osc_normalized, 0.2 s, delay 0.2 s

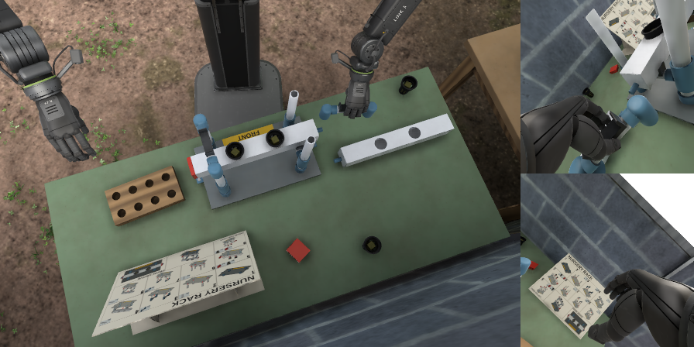R 553 -278 479, 24 9 -97, 91 33 26, 52, tips 13 7 105, 18 71 105, 3 71 106, -11 72 102, -23 74 92. L 371 357 165, 0 1 -100, -99 11 0, 16, tips 14 -24 104, 18 -53 105, 3 -52 105, -11 -51 102, -23 -50 92. Base. Camera 827 71 1215, -25 1 -97, 5 100 0

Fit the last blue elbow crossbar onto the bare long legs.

[-0.002, 0.000, 0.001, 0.000, 0.000, 0.000, -0.28, 0.000, 0.000, 0.000, 0.000, 0.000, 0.000, 0.000, 0.000, 0.000, 0.000, 0.000, 0.000, 0.000, 0.000, 0.000, -0.010, -0.113, 0.231, -0.004, 0.007, -0.230, 0.97, 0.000, 0.000, 0.000, 0.000, 0.000, 0.000, 0.000, 0.000, 0.000, 0.000, 0.000, 0.000, 0.000, 0.000, 0.000, 0.000, 0.000, 0.000]
